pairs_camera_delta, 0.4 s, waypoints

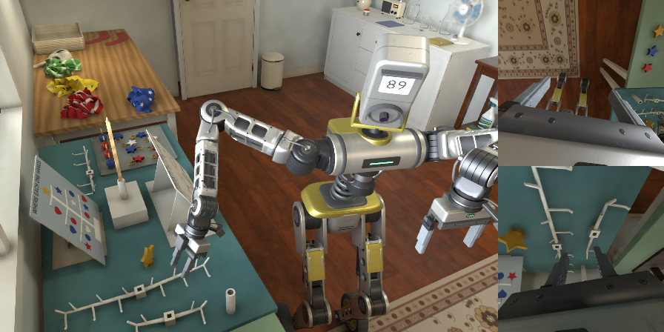R -204 299 1088, -39 88 27, 65 47 -60, 46. L 437 173 821, -2 82 58, -98 8 -16, 110. Base. Camera 1026, 2 -82 -58

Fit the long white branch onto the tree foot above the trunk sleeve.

R: position x=-103 y=+42 z=+64 rotation rx=-5.0 ry=+8.7 rz=+12.5 | L: position x=+0 y=+0 z=+0 | base forward=+0 left=+0 turn_left=+0.0
